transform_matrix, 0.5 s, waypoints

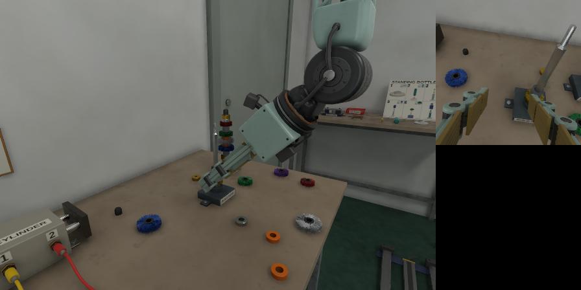R 575 -377 103, 72 -1 -70, 0 -100 1, 74. Camera 266 49 351, 56 -77 -30, -81 -58 -2
matrix: 0.699 0.002 0.715 0.575 0.010 -1.000 -0.006 -0.377 0.715 0.011 -0.699 0.103; gripper: 0.074

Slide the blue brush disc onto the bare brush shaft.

matrix: 0.621 0.412 0.667 0.672 0.280 -0.911 0.303 -0.235 0.732 -0.002 -0.681 0.065
